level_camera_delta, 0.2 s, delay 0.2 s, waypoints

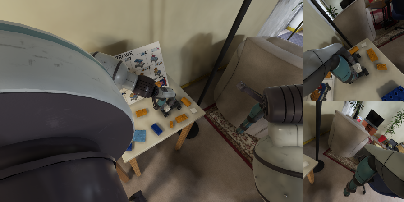R 380 454 246, 0 100 0, 85 0 52, 119, tips 21 -14 152, 30 130 154, 6 130 155. L 83 648 451, 3 100 3, -84 4 -55, 25, tips 21 -36 152, 29 -81 154, 6 -82 154. Base. Head 58 53. Camera 1454, 0 80 60, 100 0 0

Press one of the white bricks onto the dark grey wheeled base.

R501500502500500500500 L497503500500499500486t503475492i500518495m500508497 B500500499 E499500
